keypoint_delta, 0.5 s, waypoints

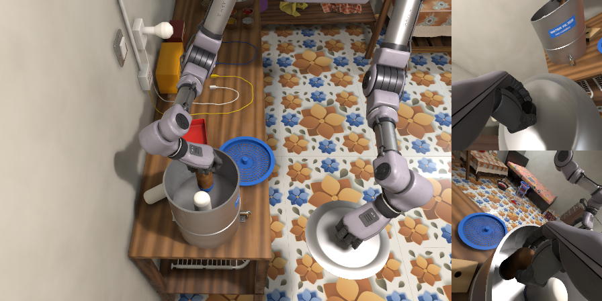R -106 924 594, 0 100 0, 99 0 14, 45, tips 14 16 124, 23 76 125, 5 77 125, -12 43 56, -28 40 51. L 305 947 390, 0 100 0, 93 0 37, 25, tips 15 -26 124, 22 -65 125, 5 -67 125, -12 -59 122, -31 -60 109. Base. Camera 1923, -3 81 58, 100 4 0

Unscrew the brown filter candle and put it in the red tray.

R501459498510499519479501485t502516498i499492499m500491498r500499501l500500500 L500499499486500495514500506t503472490i499512496m500514494r500500500l500500500 B500500500
